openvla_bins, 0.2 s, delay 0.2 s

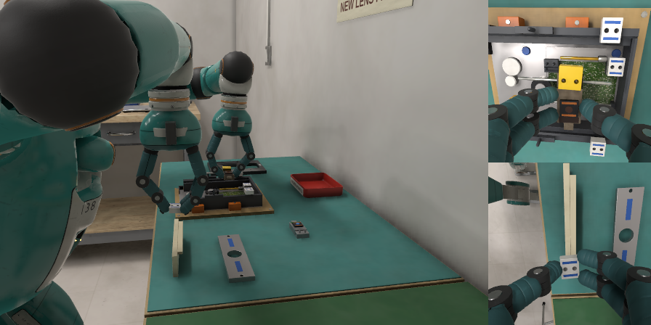R -109 63 607, 0 97 25, 98 -5 18, 14, tips 0 -16 145, 12 15 147, -12 15 147. L -36 20 901, -8 96 25, 99 4 17, 19, tips 0 18 144, 12 -19 146, -12 -18 146. Base. Camera 324, 0 -97 -26

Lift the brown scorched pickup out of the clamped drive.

128 128 128 128 128 128 0 128 128 128 128 128 128 128 128 128 153 131 115 128 129 125 9 128 128 128 128 128 128 128 128 128 128 128 128
